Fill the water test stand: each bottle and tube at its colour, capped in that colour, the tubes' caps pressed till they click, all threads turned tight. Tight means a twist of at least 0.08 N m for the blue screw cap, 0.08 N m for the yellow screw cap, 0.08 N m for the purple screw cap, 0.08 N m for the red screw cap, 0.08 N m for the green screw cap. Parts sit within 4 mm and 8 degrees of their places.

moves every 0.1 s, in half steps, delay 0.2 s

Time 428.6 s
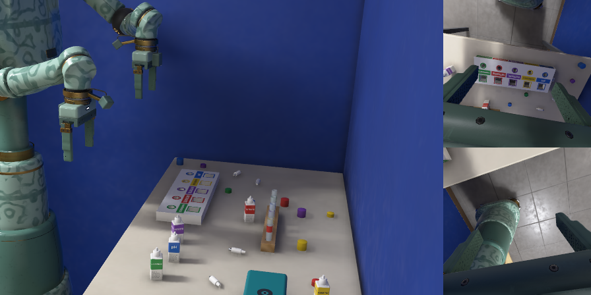C519 R419623597500600500481500402110e353585622 L448602676500600499519501598110e423558744

hold
Re494502480
R500498500e484502447
R500498500e479498425
Re480490414
R500500500e484484409
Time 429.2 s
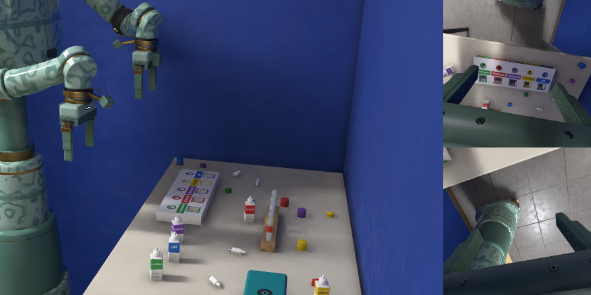C519 R419623597500600500481500402110e351585617 L448602677500600499519501598110e423558744

Re489478404
Re494470406
R501498502502498499500e500462408
R501498502e507456413
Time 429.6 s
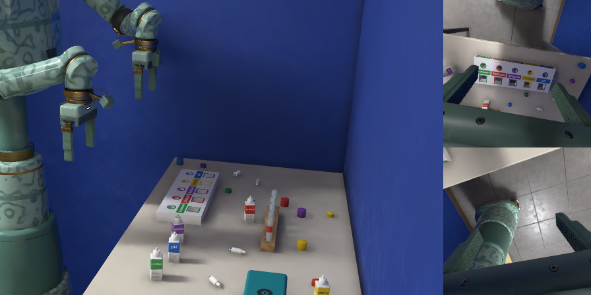C519 R419623597500600499481499402110e348582598 L448602676500600499519501598110e423558744

Re512452419
R499498503e516448426 L498498501
Re520446434
Re523444441
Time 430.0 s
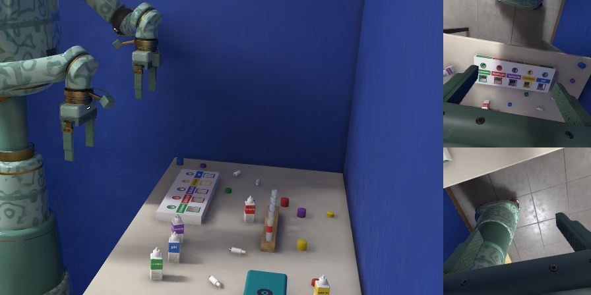C519 R419623597500600499481499402110e349573579 L448602676500600499519501598110e423558744

Re525444449
R501498502e528444454
Re528448463
Re527452470
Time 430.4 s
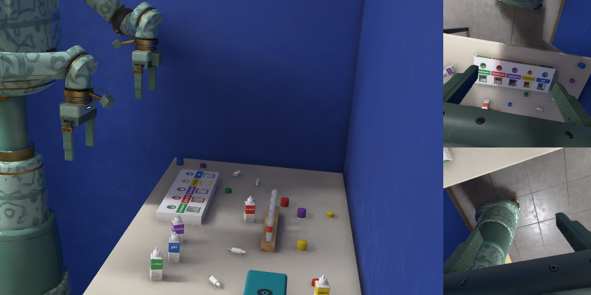C519 R419623597500600499481499402110e354561566 L448602676500600499519501598110e423558744

R503488505 L499492503
R507474514 L500484504
R514454527 L500470509
R518434536 L499458512
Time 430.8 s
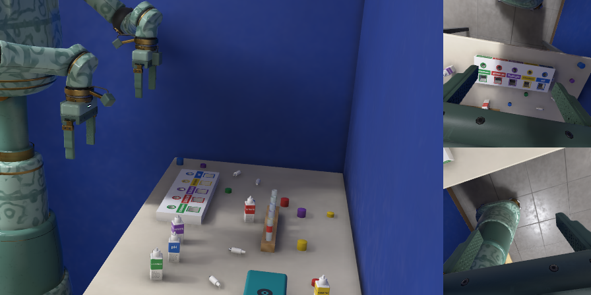C519 R420621598500600499481499402110e359551560 L448601677500600500519501598110e423557744

R523424540 L501450515
R525422543 L501448515
R525420543 L498448514
R525418543e560458507 L498448514e519466515
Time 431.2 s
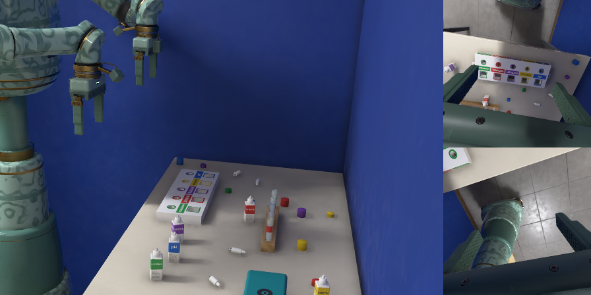C519 R424606606500600500481500402110e366549560 L448591679500600499519501598110e427552747

R522420543 L501448515e516466514
R523418544 L500448513e518460513
R525420543 L498448514e519456515
R525420543 L499448516e516458514
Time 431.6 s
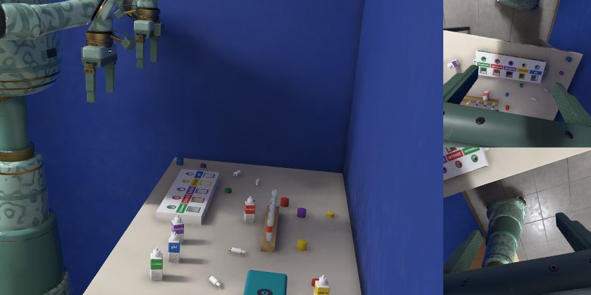C519 R430588615501600499481500402110e379540562 L449580683500600499519501598110e431544751

R524422542 L501448515
R522430538 L500454513
R514448527 L498468510
R508466516 L498480505
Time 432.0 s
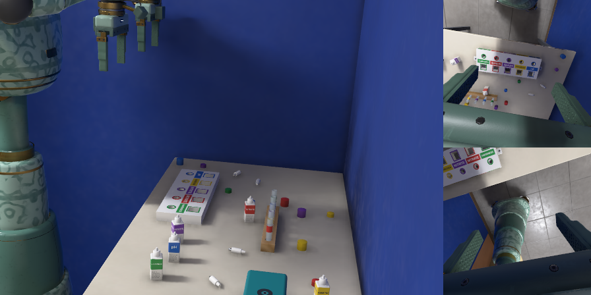C519 R435571625500600499481499402110e391530567 L449568686500600500519500598110e435535754

R504486507 L498490501
hold
hold
hold
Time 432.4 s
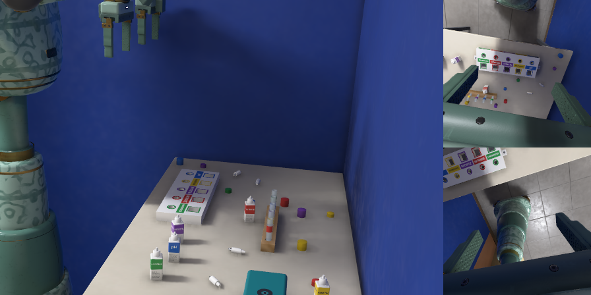C519 R437565628500600499481500402110e396523570 L449565687500600500519500598110e436530756

hold
R498502501 L500502500
R498510501e500494496 L500510500e505486506
R500520500e501494493 L500520500e510482511
R500526500e502502495 L500526500e507492510
R498532501501500502500e500510496 L498532501e505502506
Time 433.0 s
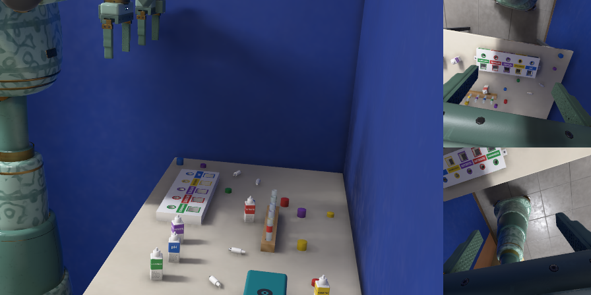C519 R437566628500600500481500402110e396523570 L449566687500600500519500598110e436529756

R498540501e500516496 L498538501e504510507
R498544501e500524496 L498544501e505518504
R500542500e501528497 L500542500e504520503
R500542500e501528497 L500542500e504522503
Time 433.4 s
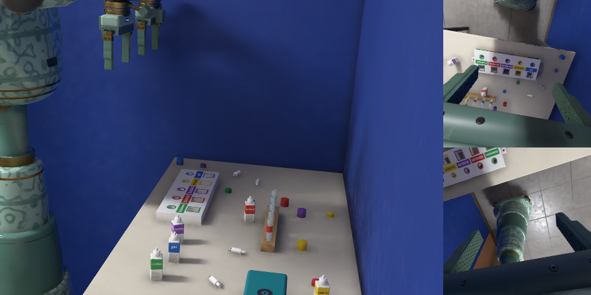C519 R437574628500600500481500402110e396525569 L449574687500600500519500598110e438529758

R500542500e501528497 L500542500e504526503
R497540499e501532497 L498540501e503528501
R497538499e501532497 L498538501e503528501
R500540500e502532499 L500540500e503528501
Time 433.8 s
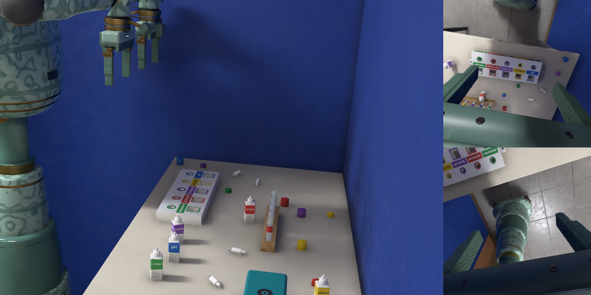C519 R437584628500600500481500402110e397531568 L449584687500600500519500598110e438534759

R500538500e502530499 L500538500e503528501
R500536500e502528499 L500536500e503526501
R498536501e502530499 L498536501e503526501
R498532501e502528499 L497532499e504526500
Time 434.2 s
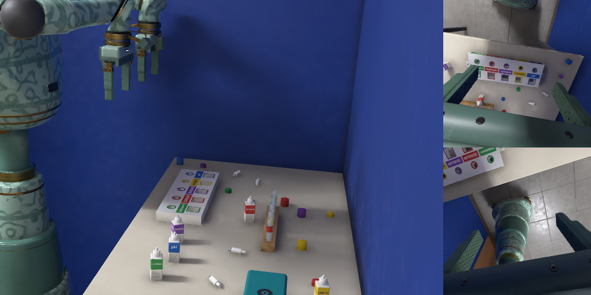C519 R437593628500600500481500402110e397539568 L449593687500600500519500598110e439541759

R498538501e504532498 L497536499e504530500
R500542500e504536498 L500542500e504532500
R500542500e504536498 L500544500e504534500
R498544501e504536498 L500544500e504534500
